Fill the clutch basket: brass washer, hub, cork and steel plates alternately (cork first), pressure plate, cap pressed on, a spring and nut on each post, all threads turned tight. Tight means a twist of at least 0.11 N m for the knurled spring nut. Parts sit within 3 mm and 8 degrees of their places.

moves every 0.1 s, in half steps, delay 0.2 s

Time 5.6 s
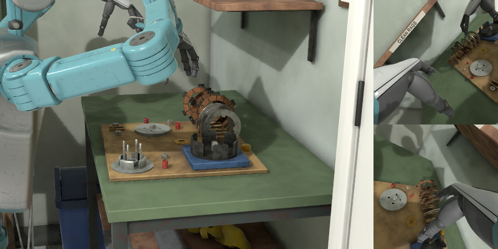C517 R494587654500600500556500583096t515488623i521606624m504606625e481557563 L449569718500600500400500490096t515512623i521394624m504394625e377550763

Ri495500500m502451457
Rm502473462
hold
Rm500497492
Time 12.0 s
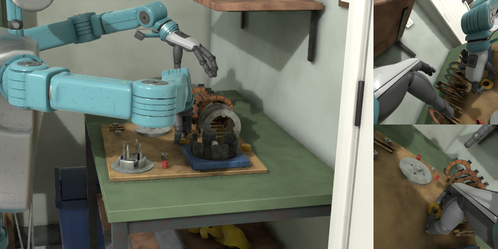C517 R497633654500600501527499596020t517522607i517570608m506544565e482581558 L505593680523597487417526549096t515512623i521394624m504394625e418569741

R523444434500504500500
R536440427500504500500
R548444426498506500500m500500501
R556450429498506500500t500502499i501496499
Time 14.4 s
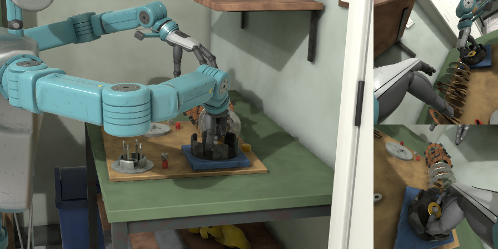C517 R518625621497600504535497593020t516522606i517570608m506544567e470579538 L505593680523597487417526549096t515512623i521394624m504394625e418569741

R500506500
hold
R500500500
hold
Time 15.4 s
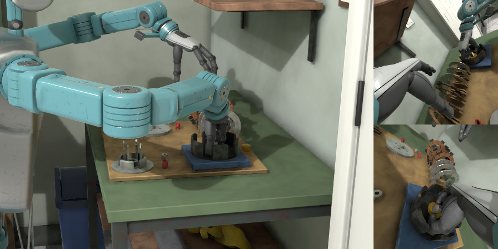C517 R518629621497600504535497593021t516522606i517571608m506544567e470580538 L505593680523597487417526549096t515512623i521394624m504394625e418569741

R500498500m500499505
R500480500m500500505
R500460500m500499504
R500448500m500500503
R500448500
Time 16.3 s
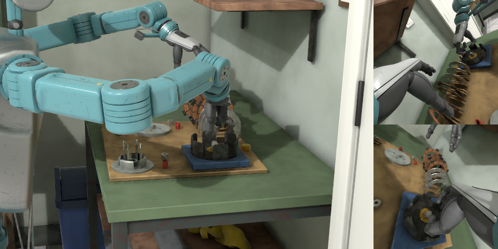C517 R518616621497600504535497593023t516520606i517573608m506543574e470577538 L505593680523597487417526549096t515512623i521394624m504394625e418569741

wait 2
Rt500499501i499502502m500500501
Rt501495509i499508510m500501512
Rt502485516i501520516m498514535
Rt500475515i503525513m498537546
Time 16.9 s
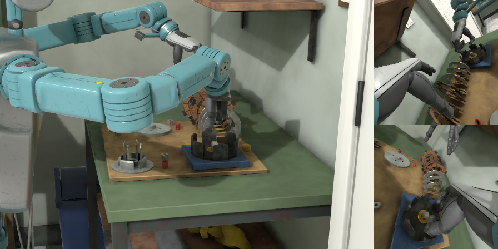C517 R518614621497600504535497593024t516520607i517574608m506543574e471576538 L505593680523597487417526549096t515512623i521394624m504394625e418569741

Rt499475508i504519506m498557536
Ri504508501m500543516
Rt498493499i503505499m500526502
Rt499497499m500513499
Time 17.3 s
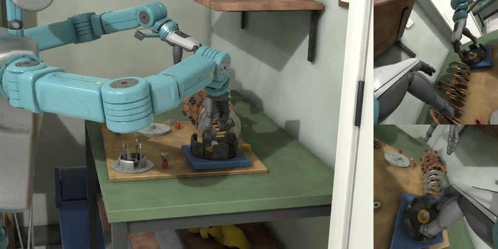C517 R518614621497600504535497593078t517496624i518601625m504577623e471576538 L505593680523597487417526549096t515512623i521394624m504394625e418569741

Rm500508500
hold
R496498498500496500500t499509501i500492501m500493500
R484494497500486500500i500491501m500488500
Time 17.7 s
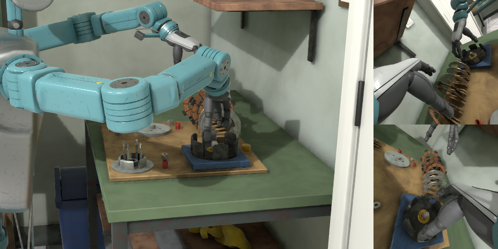C517 R518614621497600504535497593096t516489623i521606624m504604625e471576538 L505593680523597487417526549096t515512623i521394624m504394625e418569741

R470492497500476500500t500508501i500492501
R457492494500470498500t500504500i500495500
R453494490500466498500t500505500m501500500e489494487
R451498488500464500500t500501500i500499500m500499500
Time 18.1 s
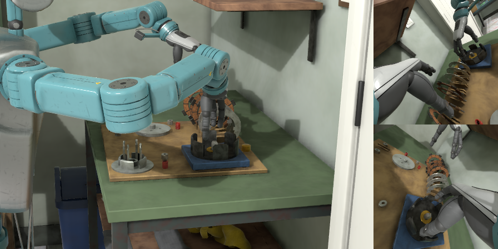C517 R514613620497600504526497596085t515497624i521597625m504596625e470576538 L505593680523597487417526549096t515512623i521394624m504394625e418569741

R451498488500464500500
R453500488500464500500
R453502488500464498500
R453504486500464498500
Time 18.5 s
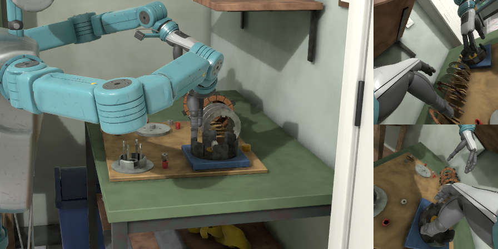C517 R504612618497600503500497600080t515500624i521595625m504595625e468576535 L505593680523597487417526549096t515512623i521394624m504394625e418569741

R453504486500464500500
R453506486498464500500
R453506486498464500500
R453506486500464500500
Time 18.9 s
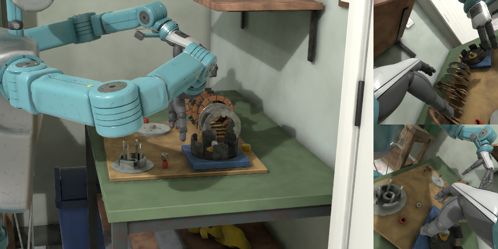C517 R493613615498600503473497596081t515499624i521595625m504594625e466577533 L505593680523597487417526549096t515512623i521394624m504394625e418569741

R453506486500464500500
R453508486500464498500
R453508486500464498500
R453508486498464500500
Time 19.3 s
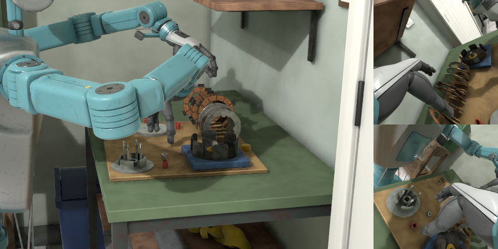C517 R483614612498600501448498586081t515499624i521595625m504594625e465577532 L505593680523597487417526549096t515512623i521394624m504394625e418569741

R455508486498464500500
R455510486500464498500
R459508485500468498500
R469506489500478500500e498496498
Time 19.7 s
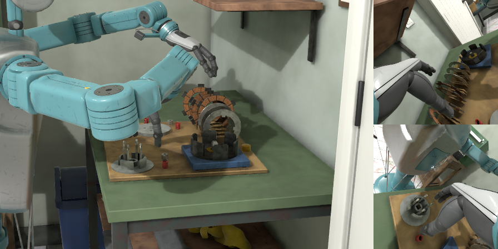C517 R474616609499600501429499571081t515499624i521595625m504594625e464578531 L505593680523597487417526549096t515512623i521394624m504394625e418569741

R484504495500488502500e500494500
R494502499
hold
R500500500500500500500
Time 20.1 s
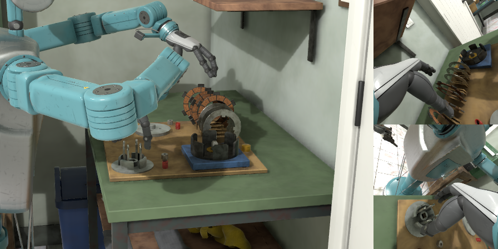C517 R466617607500600501416500554081t515499624i521595625m504594625e464578531 L505593680523597487417526549096t515512623i521394624m504394625e418569741

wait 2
R500520498498502500500
R502540498
R502542498500502498500
R500536500
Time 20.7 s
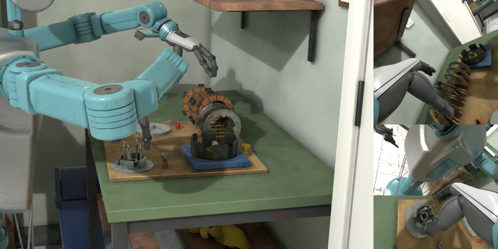C517 R466619606500600500416500554081t515499624i521595625m504594625e464578531 L505593680523597487417526549096t515512623i521394624m504394625e418569741

R500526500
R500516500
R500508500
R500504500498500500500
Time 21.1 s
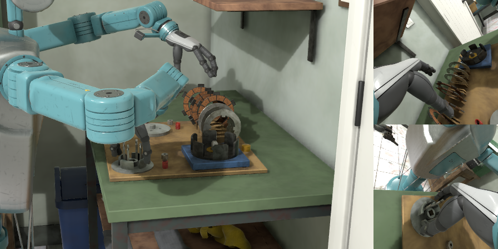C517 R466626606500600500417500555081t515499624i521595625m504594625e463580530 L505593680523597487417526549096t515512623i521394624m504394625e418569741

R500500500
hold
hold
hold
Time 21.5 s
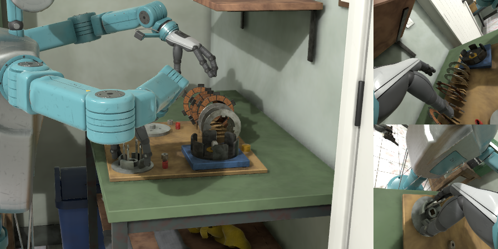C517 R466628606500600499417501555081t515499624i521595625m504594625e463580531 L505593680523597487417526549096t515512623i521394624m504394625e418569741

Rt500505500i500495500m500495500
hold
Rt500505500i500495500m500495500
Rt500505500i500495500m500495500
Rt500505500i500495500m500495500
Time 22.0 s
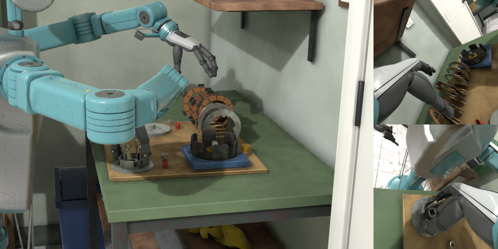C517 R466628606500600499417501555071t515504624i521590625m504589625e463580531 L505593680523597487417526549096t515512623i521394624m504394625e418569741

Rt500505500i500495500m500495500
Rt500501500i500499500m500499500
Rt500506500i500497500m500498500
Rt500513500i500493500m500497500
Rt500518499i500490500m500495499
hold
Rt501517499i499489499m500493499
R500498500
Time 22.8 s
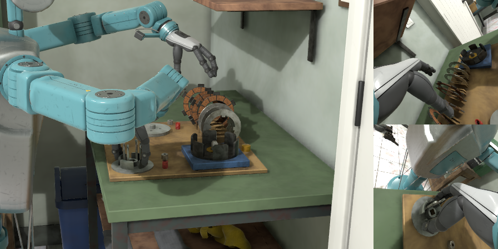C517 R466628606500600499417501555064t515507624i522586625m504586625e463580531 L505593680523597487417526549096t515512623i521394624m504394625e418569741

R500492500
R504476502
R512456505500504500500
R529442508500506500500
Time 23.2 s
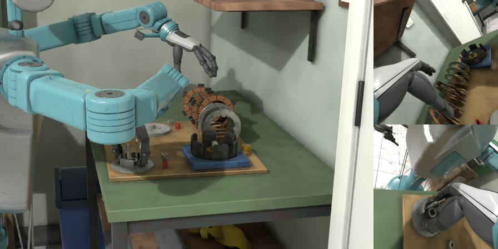C517 R466627606500600499417501555063t515507624i521585625m504586625e463580531 L505593680523597487417526549096t515512623i521394624m504394625e418569741

R547440512500508500500
R564448519500508500500
R576462524500508500500e536484541
R584474525500508500500e536486545
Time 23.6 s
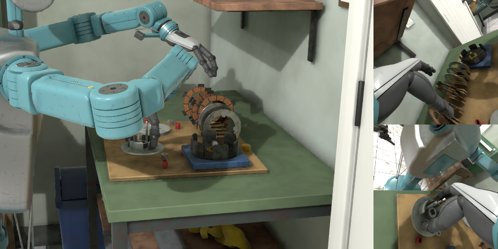C517 R474615608500600499419501559063t515507624i521585625m504586625e466578533 L505593680523597487417526549096t515512623i521394624m504394625e418569741

R588484525500508500500e536490549
R590492525500510498500e534494551
R593496526500510498500e535496557
R591500527500508498500e533496561
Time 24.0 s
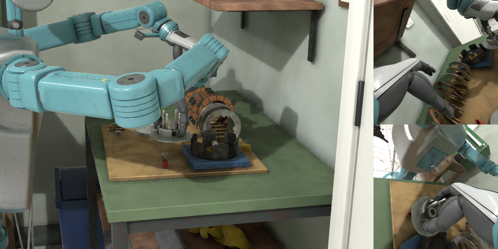C517 R492610613499600499423500564063t515507624i521585625m504586625e474575543 L505593680523597487417526549096t515512623i521394624m504394625e418569741

R590504525500508498500e532496566
R578506522500508498500e525496560
R551504514e516496543
R525504506500502498500
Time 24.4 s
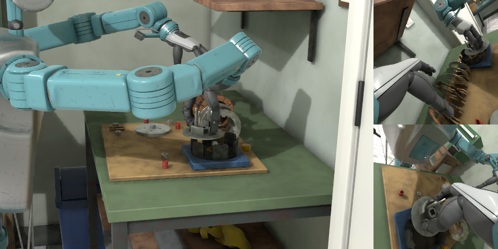C517 R512610619499600500427500569063t515507624i521585625m504586625e481574556 L505593680523597487417526549096t515512623i521394624m504394625e418569741

R510502503
hold
hold
hold
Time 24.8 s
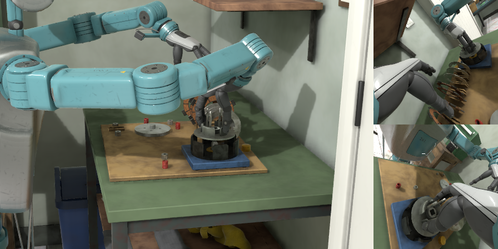C517 R517611620500600500428500570063t515507624i521585625m504586625e484574563 L505593680523597487417526549096t515512623i521394624m504394625e418569741

hold
R500506498500498498500
R500514498502496496500
R500518498
R500518500
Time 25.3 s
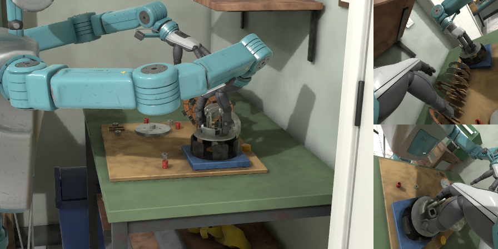C517 R517612620501600500428501569063t515507624i521585625m504586625e484574562 L505593680523597487417526549096t515512623i521394624m504394625e418569741

R500516502
R500518500
R500522500
R500524500
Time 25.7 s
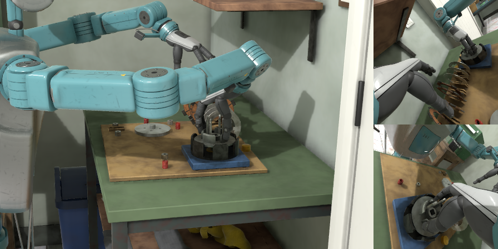C517 R517616620502600500427501569063t515507624i521585625m504586625e483576562 L505593680523597487417526549096t515512623i521394624m504394625e418569741

R500520500
R500512500
R500504500
hold
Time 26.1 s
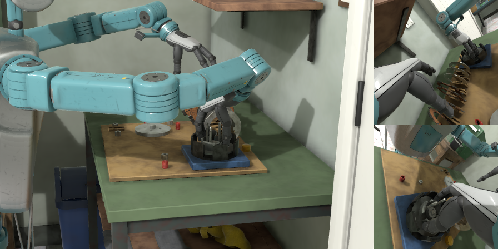C517 R517621620502600500427501569063t515507624i521585625m504586625e483578561 L505593680523597487417526549096t515512623i521394624m504394625e418569741

R500500500
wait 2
Rt500517499m501493499 Li499500500m500507500
Li497500500m500533494
Li495500500m501555473
Li495500500m502551457
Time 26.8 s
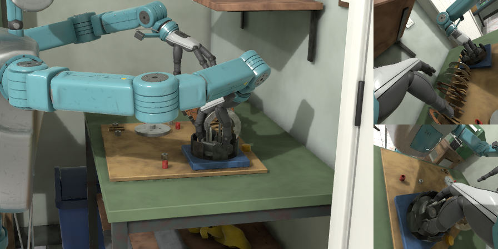C517 R517621620502600500427501569063t515507624i521585625m504586625e483578561 L505593680523597487417526549096t515512623i521394624m504399625e418569741

Lm501528461
hold
Lm501503491
Lm501500494
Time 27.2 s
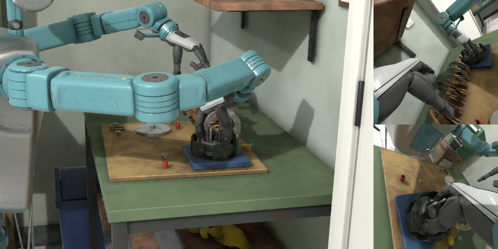C517 R517621620502600500427501569063t515507624i521585625m504586625e483578561 L505593680523597487417526549072t515512623i515395624m506456582e418569741

hold
Rt500514499i500492500m501495499 Lt500498501i500508502
Rt500505500i500497500m500498500 L494500504504506496500t500493502i500513502
R500498500t500499500i500501500m500501500 L487500507509514491500t500488501i500516501
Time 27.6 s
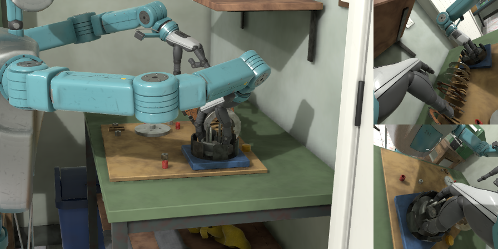C517 R517621620502600500427501569063t515507624i521585625m504586625e483578561 L505593680523597487417526549071t515512623i515395624m507456575e418569741

R500482500t500499500m500501500 L483502513513522489500t500488501i500512500
R500462500t500499500i500502500m500502500 L481504516517526489500t500490500i500510500
R500452500500502500500t500498500i500502500m500502500 L479508518517526487500i500512500
R500452498500506500500i500503500e498476498 L481510518517526485500t500496498i500511500
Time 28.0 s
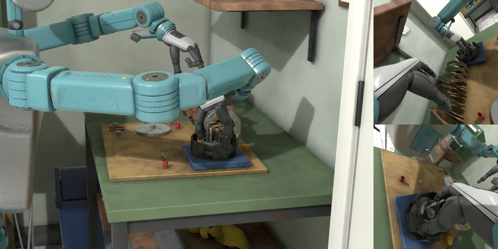C517 R517618620502600500427501569066t515506624i521586625m504587625e483578561 L502593682528596491425527561050t515499626i515413625m507456574e416570744

R502456498502516500500t500499500e495478488 L484514519517526485500t500492499i500511500
R502460496504526502500e488484473 L484514519517526487500t500489500i500512500
R505464492504534502500 L485514517517526487500t500488500i500513500
R509466487504536500500 L487516517519526486500t500489500i500509500
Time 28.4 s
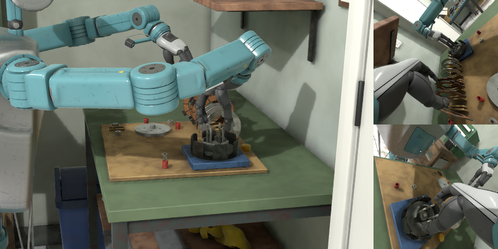C517 R517609620502600501431501573070t515504624i521589625m504589625e483573560 L499595686536593497440526575037t515493624i515425626m507456574e413573748

R513468483506538499500 L486516519519526486500t500490500i500506500
R514474479506538501500 L486516519517526487500t500490500i500504500e483510513
R516478475506538501500 L488518519517526487500t500489500e483510513
R518480474504538502500 L488518519517526487500t500496500i501504499
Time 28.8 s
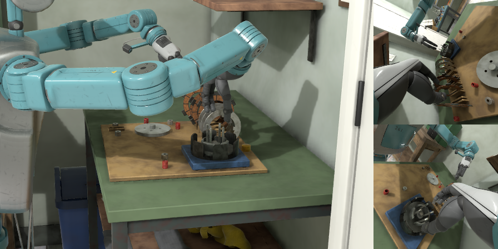C517 R519601617502600504456497590070t515504624i521589625m504589625e480572553 L496599690547588501461520590016t515478624i515438626m507456574e410576752

R518486472504536502500 L488518519517526487500t501488497i502513495m500500498
R520490470506536499500 L488518519517526485500t500497500i500499500m499500500
R519492468506538499500 L488518519519526484500t500495499i500502499
R521494468504538502500 L488518519519526486500t501489497i502508497m500500498
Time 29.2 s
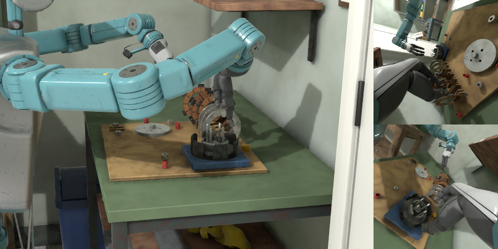C517 R523597611503600507483493598070t515504624i521589625m504589625e476571546 L494602695557582502481511598001t516467623i517447623m507456573e406579754

R522498470504538502500 L491514515513520491500t499501500i499497501m500500501
R522500470506538499500 L495510510507512493500t500496499i500501500m500500499
R519500468506536499500 L498504504504506496500t499505502i498491503m500500502
R519502468504536502500
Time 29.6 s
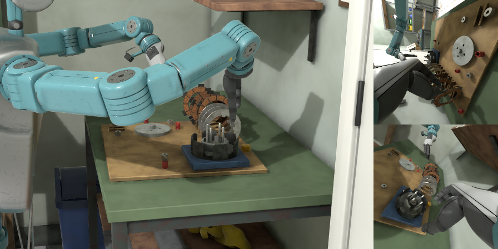C517 R528596605505599510512489599070t515504624i521589625m504589625e471572539 L492606698564577501498501600000t516463623i517446624m506456573e403583756

R521504468504538502500 Lm500500501
R522506470504538500500
R519506468504538500500 Li500499500
R520506470506536499500
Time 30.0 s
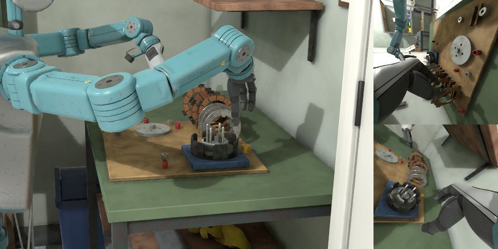C517 R533597598507599512539486591070t515504624i521589625m504589625e466574533 L492606698565576500500500600003t515466624i516440626m506456575e403583757

R514504479504528500500
R509504485502518500500
hold
R502500498
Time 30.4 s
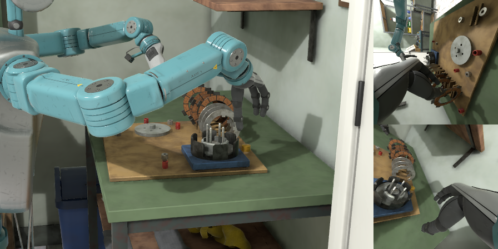C517 R536598592510599513559483579070t515504624i521589625m504589625e462575529 L491606698565576500500500600003t515467624i516440626m506456575e403583757

hold
hold
hold
L512510501
L524520502500502500500
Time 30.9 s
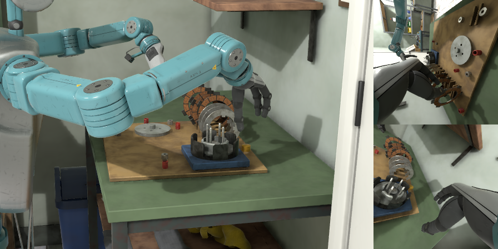C517 R537598592511599513560483578070t515504624i521589625m504589625e461575529 L492606698565576500500500600004t515467624i516440626m506456575e403583757

L528524502
L524520502
L516512501
L510508501
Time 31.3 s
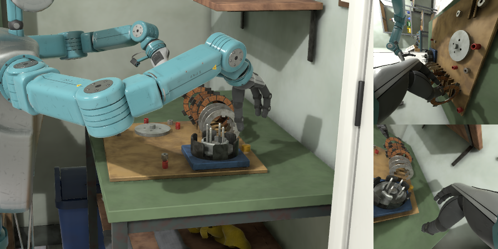C517 R537598592511599513560483578070t515504624i521589625m504589625e461575529 L496609699565576500501500600004t515467624i516440626m506456575e405585755

hold
L502502500
hold
hold
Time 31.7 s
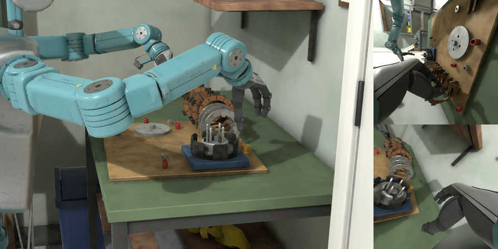C517 R537598592511599513560483578070t515504624i521589625m504589625e461575529 L498611699565576500501500600004t515467624i516440626m506456575e407586753

Lt500497500i500503500
Lt500495500i500505500
Lt500495500i500506500
Lt500495500i501506500
Lt500495500i501506499
Lt500498500i500503499
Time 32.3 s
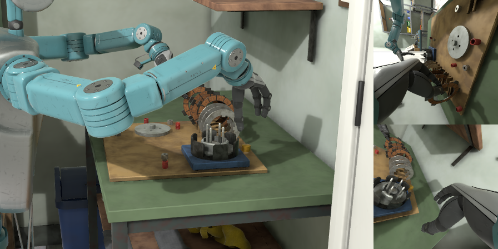C517 R537598592511599513560483578070t515504624i521589625m504589625e461575529 L498611699565576500501500600000t515464624i516443626m506456575e407586753

Lt501496498i501506498m500500499
Lt501491496i502510496m500500497
Lt501489495i502512495
Lt501489496i502511496m500500497
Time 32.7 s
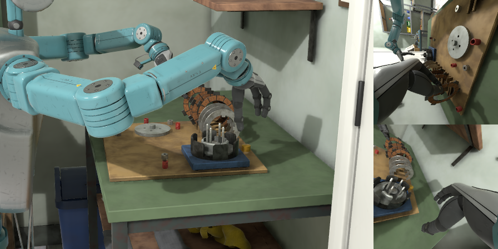C517 R537598592511599513560483578070t515504624i521589625m504589625e461575529 L498611699565576500500500600000t515461625i516446626m506456574e407586753

Lm500500497
L500494500m500500497
L500484500m500500497
L500470500e504478500
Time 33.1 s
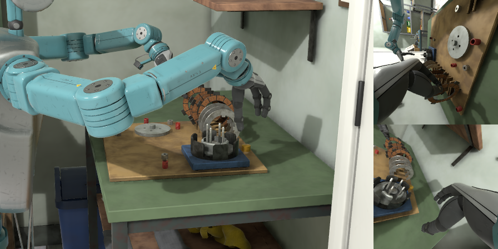C517 R537598592511599513560483578070t515504624i521589625m504589625e461575529 L498611699565576500500500600000t515461624i517448626m506456571e407586753

L500460500m500500497
L498454500502502498500
L496452498506506496500m500500497
L492452497511510491500
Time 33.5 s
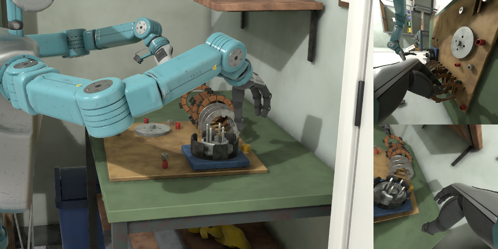C517 R537598592511599513560483578070t515504624i521589625m504589625e461575529 L498606699565576500501500600000t515461624i517448626m506456567e408583753

L487448493517516485500m500499497
L485448489521520482500
L485450483522520480500e498466500
L488454475522522480500
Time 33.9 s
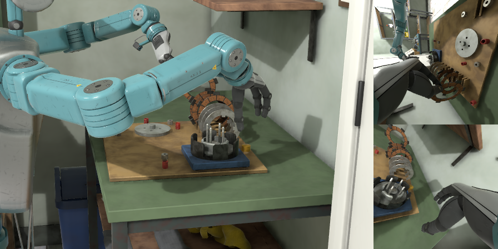C517 R537598592511599513560483578070t515504624i521589625m504589625e461575529 L497595698570571500508492599000t515461624i517448626m506456564e408578753

L489458467522522480500
L495466458522522480500
L498474452524522478500
L502486448524522478500
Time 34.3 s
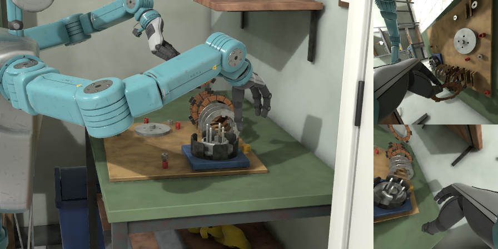C517 R537598592511599513560483578070t515504624i521589625m504589625e461575529 L494585694579561500519475595000t515461624i517448626m506455563e408571752

L503494446522522480500
L505500445522520480500
L507504445522522480500
L509510445522522478500e522492474
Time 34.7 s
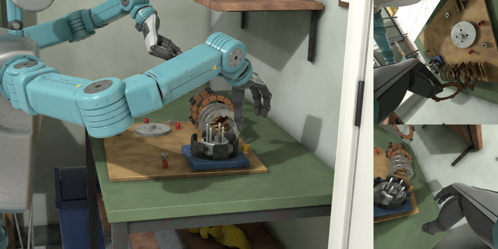C517 R537598592511599513560483578070t515504624i521589625m504589625e461575529 L495580682588547495530453583000t515461624i517448626m506455563e413568748

L512514447522522478500e520492474
L512516447522522480500t502489497
L512520447522522480500
L512524449522520480500
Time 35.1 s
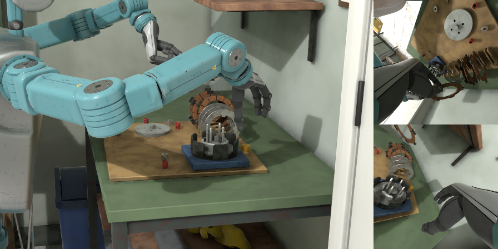C517 R537598592511599513560483578070t515504624i521589625m504589625e461575529 L497582670593534487533435568000t515461624i517448626m506455563e418567742

L512524451522522480500
L514526451522522480500
L514526453522522478500
L514528455522522478500
